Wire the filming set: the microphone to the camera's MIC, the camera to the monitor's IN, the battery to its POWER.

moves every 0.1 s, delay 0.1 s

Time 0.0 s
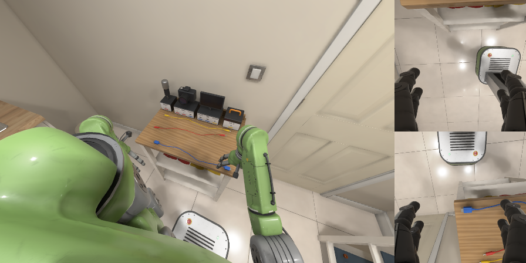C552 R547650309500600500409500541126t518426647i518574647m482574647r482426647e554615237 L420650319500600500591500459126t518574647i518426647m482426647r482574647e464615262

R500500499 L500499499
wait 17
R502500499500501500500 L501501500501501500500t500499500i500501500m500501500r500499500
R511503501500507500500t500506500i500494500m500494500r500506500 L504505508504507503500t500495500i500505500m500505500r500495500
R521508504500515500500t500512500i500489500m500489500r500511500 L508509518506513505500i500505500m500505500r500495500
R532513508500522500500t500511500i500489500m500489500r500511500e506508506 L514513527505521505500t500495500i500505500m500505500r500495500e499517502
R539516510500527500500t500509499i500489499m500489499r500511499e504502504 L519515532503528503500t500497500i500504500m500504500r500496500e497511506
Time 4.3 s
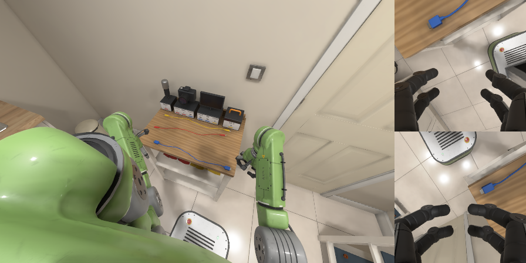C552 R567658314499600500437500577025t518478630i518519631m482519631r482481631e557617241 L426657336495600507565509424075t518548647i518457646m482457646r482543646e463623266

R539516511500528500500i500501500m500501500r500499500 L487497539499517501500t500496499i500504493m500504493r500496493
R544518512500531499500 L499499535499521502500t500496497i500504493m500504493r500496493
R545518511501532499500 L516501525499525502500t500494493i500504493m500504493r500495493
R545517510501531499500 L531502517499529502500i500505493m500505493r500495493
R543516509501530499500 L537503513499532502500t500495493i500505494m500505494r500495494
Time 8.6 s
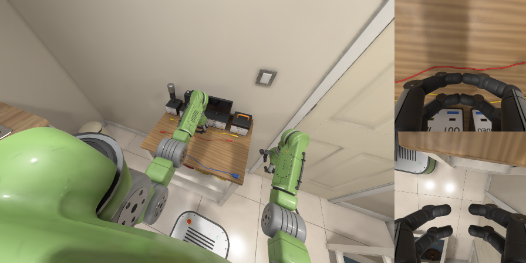C552 R601674325500600500520500598024t518480631i518520631m482520631r482480631e567627258 L505669382500600500406500535000t518508630i518496630m482494631r482506631e478611311

R500499498 L500498498 B525561508
Lt500499499m500503498 B525561508
B523558507
Lm500502498r500498498 B522554507
B519548507
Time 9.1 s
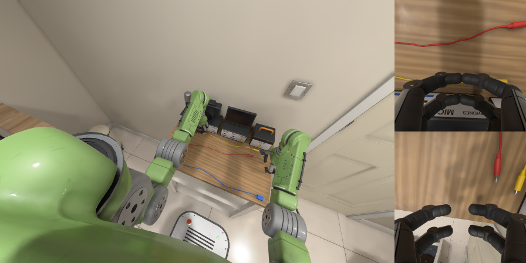C553 R602674323500600500520500598024t518480631i518520631m482520631r482480631e569627257 L506669381500600500406500535000t518509630i518496630m482494631r482506631e479611309

B516540506
B512529504
B508519502
hold
hold
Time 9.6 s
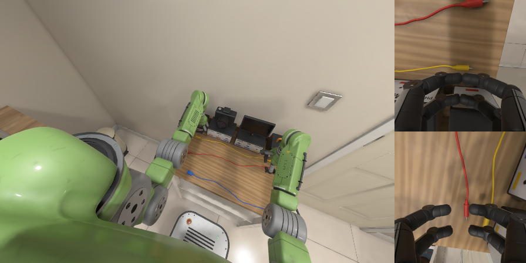C553 R603673323500600500520500598024t518480631i518520631m482520631r482480631e572627253 L507669380500600500406500535000t518509630i518496630m482494630r482506630e482610306

hold
hold
hold
hold
hold
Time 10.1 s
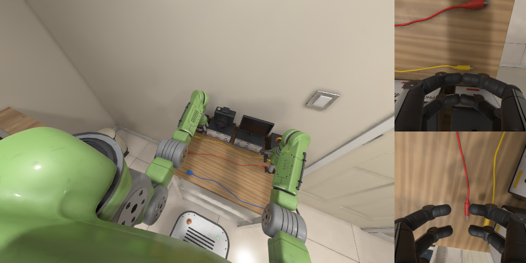C552 R601674324499600500520500598024t518480631i518520631m482520631r482480631e570627256 L506669381500600500406500535000t518509630i518496630m482494630r482506630e480611309

hold
hold
Lt500498499
hold
L499507499
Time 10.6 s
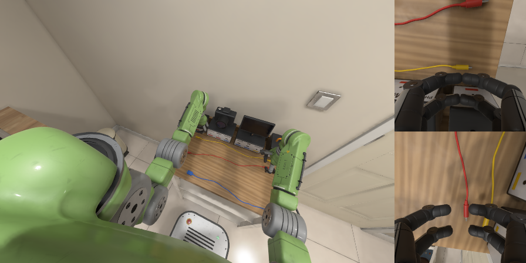C552 R602673324500600500520500598024t518480631i518520631m482520631r482480631e570627255 L506669381500600500406500535000t518509630i518496630m482494630r482506630e481611308

L496520499500501500500
L495530498500502500500
L495533498
L496530498501502500500
L498524498
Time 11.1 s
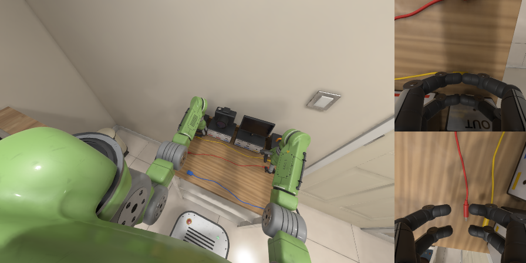C553 R602674324500600500520500598024t518480631i518520631m482520631r482480631e570627255 L504680381500600500407500537000t518508630i518496630m482494630r482506630e480615307

L499516498
L500510499
L500506499
L500504499
L499505499t500494496i500509494m500509494r500491494
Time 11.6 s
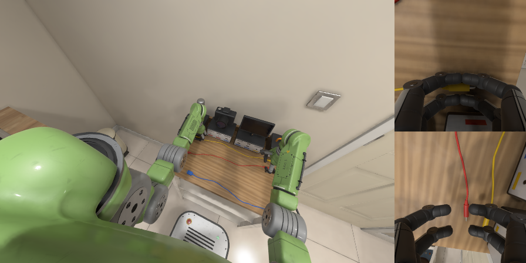C553 R602674324500600500520500598024t518480631i518520631m482520631r482480631e570627255 L504688381500600500408499538000t518508630i518496630m482494630r482506630e480619307

L499508499t500484488i500523481m500524480r500476480
L499509498t500476479i500532466m500533465r500467465
L499511498t500475478i500533464m500535463r500465463
L499511498t500476480i500534466m500534465r500465465
L499511498499500500500
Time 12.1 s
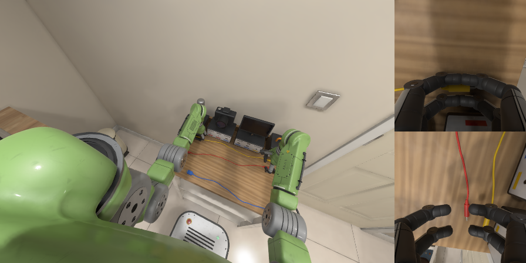C552 R602674324500600500520500598024t518480631i518520631m482520631r482480631e571627256 L504689382500600501408499538000t518506628i518496628m482495628r482505628e480619308

Lm500535465
Li500534465r500465464
L499512498
L499510498r500464464
L499507498
L499503497m500536464
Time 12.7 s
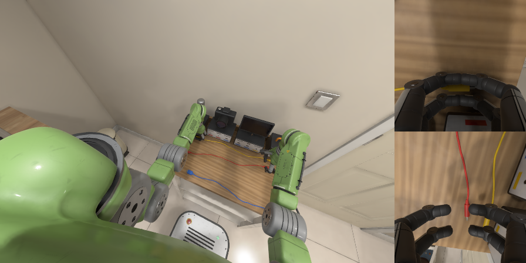C552 R602674325500600500520500598024t518480631i518520631m482520631r482480631e571627257 L504689382500600501408500538000t518506628i518496629m482495629r482505629e480619309

L499500496t500476479r500464463
L497499492i500534464
L494499486i500534463m500535462r500464462
L492500482t500476478r500464461
L492500480
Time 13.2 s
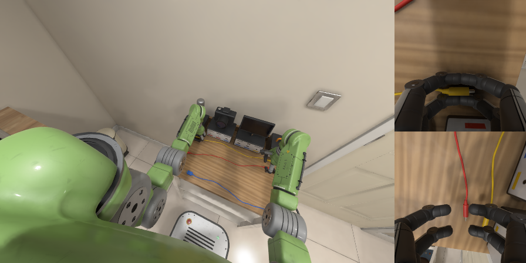C553 R602673324500600500520500598024t518480631i518520631m482520631r482480631e570627255 L502688376500600501408500538000t518505629i518496629m482495630r482505630e478621302

L494500485
L497500493t500479481i500532468m500532467r500467466
L499500498t500483484i500528474m500529472r500471472
Lt500486488i500523480m500524479r500475478
Lt500490491i500518485m500519484r500480484
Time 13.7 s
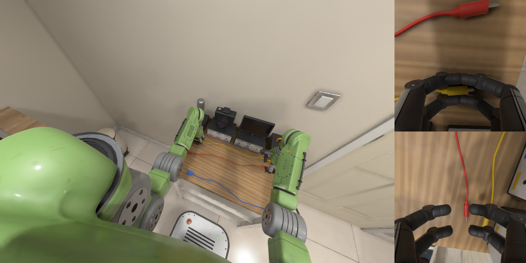C553 R602674324500600500520500598024t518480631i518520631m482520631r482480631e571627255 L501688373500600500408500538000t518506629i518496629m482495630r482505630e477622299

Lt500494494i500512490m500514489r500486489
L500497499t500496495i500509492m500511490r500489490
L500490500t500503498i500499497m500501495r500500495
L500485500500497500500t500513502i500485502m500487500r500513500
L500485498500489500500t500518503i500478503m500480502r500520502
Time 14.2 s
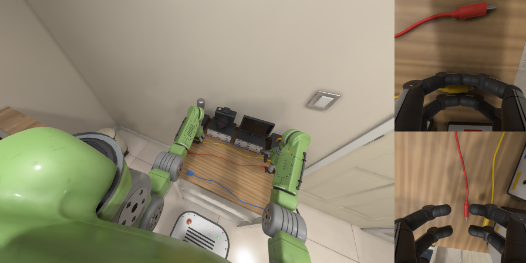C553 R602673324500600500520500598024t518480631i518520631m482520631r482480631e570627255 L501686373500600500407500538000t518509627i518496627m482494627r482506628e477621299

L500488495500481500500t500513503i500481504
L500490494500474500500i500490502m500490502r500510502e500499497
L500491493500470500500t500499500i500498501m500497501r500502501e500499497
L500491493500468500500i500501500m500501501e500501497
L500491494500468500500r500498500e500501498
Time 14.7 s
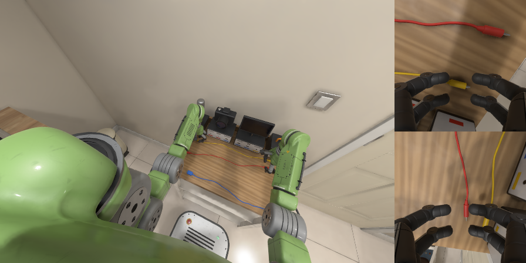C553 R602674324500600500520500598024t518480631i518520631m482520631r482480631e570627255 L501681371500600500400500496031t518523630i518477631m482476630r482524631e477621298

L500491495500468500500t500499500i500502500m500502500r500498500
L501491496500468500500t500499500
L502491497500468500500t500499500
L502491498500468500500t500499500m500501500r500499500
L503491499500468500500i500501500m500501500r500499500
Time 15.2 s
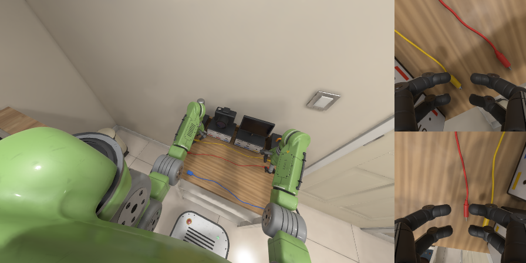C553 R602674324500600500520500598024t518480631i518520631m482520631r482480631e570627255 L502676369500600500419500441027t518522630i518479631m482478631r482522631e477622296

L505493500500469500500t500499500r500499500
L507494503500470499500t500499500m500502500r500499500
L508496505500473500500r500499500
L507498507500478500500i500501500m500501500
L506499506500485500500
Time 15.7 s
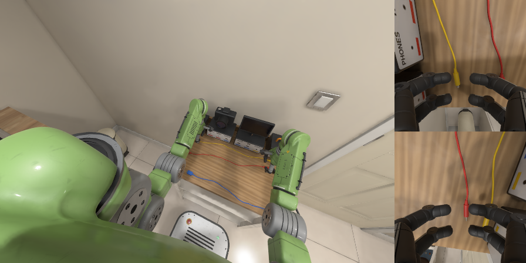C553 R602674324500600500520500598024t518480631i518520631m482520631r482480631e570627255 L505673371500600500461500408025t518520630i518479631m482480631r482521631e478622299

hold
hold
hold
hold
R497511504 L500512499501499500500
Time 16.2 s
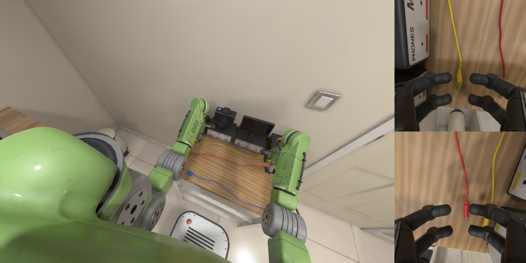C553 R602674324500600500520500598024t518480631i518520631m482520631r482480631e570627255 L506673372500600500469500405024t518520630i518480631m482480631r482520631e479622301

R495523508500501500500 L500525498500498500500
R495528508 L499530498500498500500
R496525505 L499526499
R498519501 L499519499
R499513499 L500512499
